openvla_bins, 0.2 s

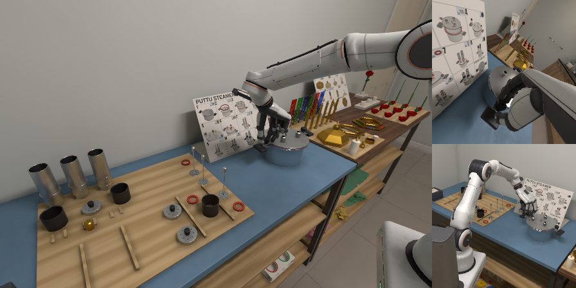R 221 -24 917, -2 87 50, 78 -30 55, 36, tips 21 38 177, 34 95 178, 9 95 178, -14 57 94, -30 56 84. Base. Camera 571, 2 -86 -50

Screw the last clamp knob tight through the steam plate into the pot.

128 128 128 129 66 92 67 128 128 128 128 128 128 128 128 128 128 128 128 128 128 128 128 128 128
